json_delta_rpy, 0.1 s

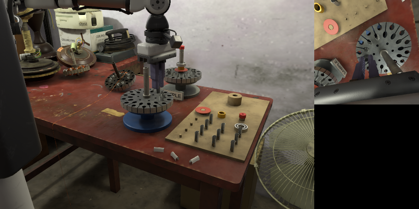R 684 -109 105, -1 0 -100, -90 44 1, 10. Base. Camera 9 -319 354, 87 28 -41, 30 -95 -1

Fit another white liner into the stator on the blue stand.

{"arm": {"position": {"x": -0.1, "y": 0.0, "z": -3.0}, "grip": 0.08}}
